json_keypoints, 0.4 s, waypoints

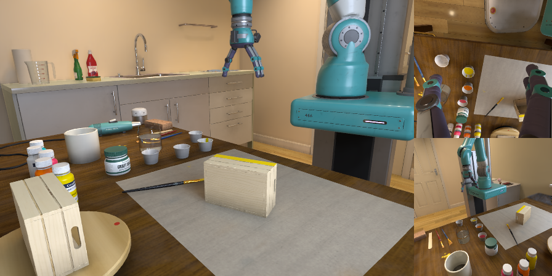R 203 -241 955, 0 0 -100, 0 100 0, 106, tips 0 -63 122, 10 62 123, -10 62 123. Camera 911 236 994, -72 -64 -27, -65 76 -3
{"arm": {"points": [202.7, -241.3, 1074.5, 202.7, -304.2, 954.5, 202.8, -178.3, 954.6], "thumb": [0.0, -63.2, 122.3], "index": [9.7, 62.1, 123.3], "middle": [-9.7, 62.1, 123.3]}}

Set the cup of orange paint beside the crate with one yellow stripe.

{"arm": {"points": [240.8, -256.3, 1051.9, 232.5, -305.3, 931.9, 248.9, -207.1, 931.9], "thumb": [0.0, -47.7, 121.8], "index": [9.7, 44.2, 122.8], "middle": [-9.7, 44.2, 122.8]}}
